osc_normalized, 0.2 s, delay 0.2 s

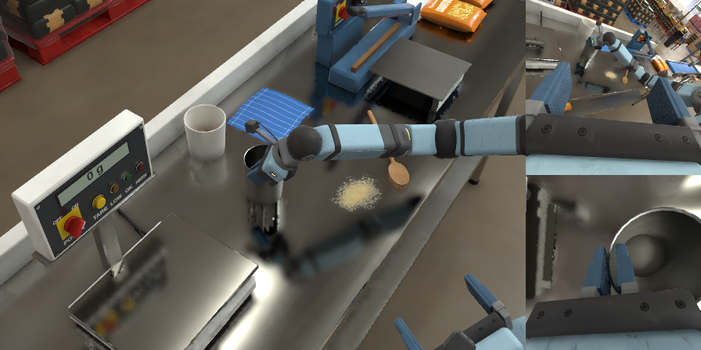R 658 -554 1010, 54 -28 -79, -46 -89 0, 11. L 522 47 1375, 21 -97 -13, -89 -24 39, 94. Camera 818 390 2040, -12 -67 -73, -99 16 2

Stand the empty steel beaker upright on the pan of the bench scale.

[0.033, 0.057, 0.224, 0.002, 0.000, 0.017, 1.00, 0.000, 0.000, 0.000, 0.000, 0.000, 0.000, -1.00]
